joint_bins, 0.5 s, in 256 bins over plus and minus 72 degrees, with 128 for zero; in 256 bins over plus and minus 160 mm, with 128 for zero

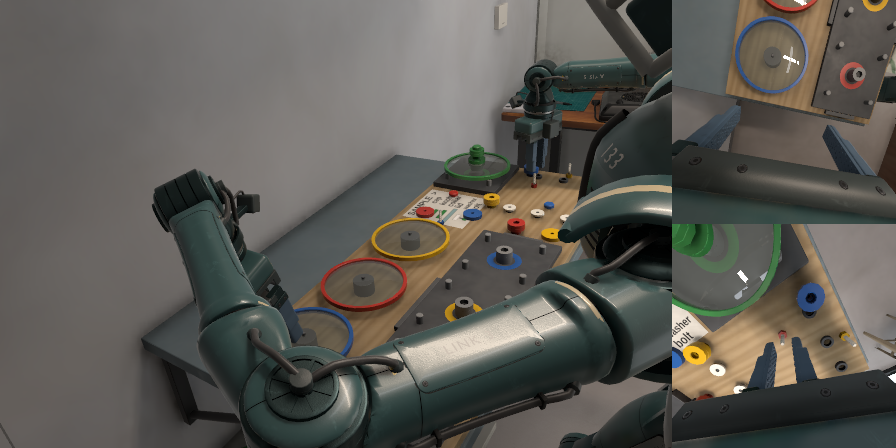R joints 57 86 -62 90 -92 85 -156, 386 -540 927, 0 0 -100, -35 -94 0, 22. L joints 89 60 -79 91 -76 92 -57, 482 296 1031, 0 -28 -96, -100 0 0, 110. Torso joints 398. Base. Camera 17 674 1478, 56 -68 -48, -81 -58 -12

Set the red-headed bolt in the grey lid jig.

124 126 126 126 127 121 128 51 128 128 128 128 128 128 128 255 128 128 128 128
